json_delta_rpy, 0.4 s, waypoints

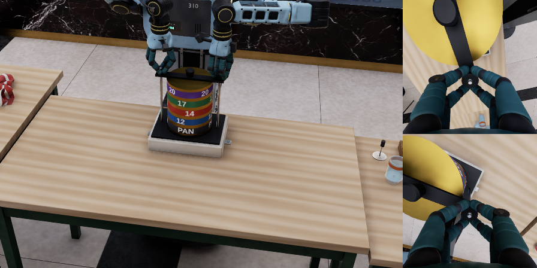R 352 -29 279, 0 0 -100, 43 -90 0, 0, tips 19 -8 129, 19 7 131, -19 8 131, -19 -8 131. L 348 172 277, 0 0 -100, -97 26 0, 1, tips 19 8 130, 19 -8 131, -19 -7 131, -19 8 131. Base. Camera 1892 355 1145, -80 -12 -58, -17 98 3

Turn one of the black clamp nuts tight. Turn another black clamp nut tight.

{"right": {"position": {"x": -0.8, "y": 0.2, "z": 0.6}, "rotation": {"roll": -0.2, "pitch": 0.1, "yaw": -47.2}, "thumb": {"thumb_x": -0.6, "thumb_y": 4.0, "thumb_z": -1.0}, "index": {"index_x": 0.0, "index_y": -10.0, "index_z": -4.3}, "middle": {"middle_x": 0.0, "middle_y": -9.4, "middle_z": -3.6}, "ring": {"ring_x": 0.0, "ring_y": 9.6, "ring_z": -3.8}}, "left": {"position": {"x": -0.7, "y": -2.0, "z": 0.9}, "rotation": {"roll": -0.1, "pitch": -0.2, "yaw": -46.9}, "grip": 0.00, "thumb": {"thumb_x": -0.4, "thumb_y": -3.3, "thumb_z": -1.1}, "index": {"index_x": 0.0, "index_y": 10.1, "index_z": -4.4}, "middle": {"middle_x": 0.0, "middle_y": 8.6, "middle_z": -3.9}, "ring": {"ring_x": 0.0, "ring_y": -10.1, "ring_z": -4.3}}, "base": {"forward": 0.1, "left": 0.0, "turn_left": 0.0}}
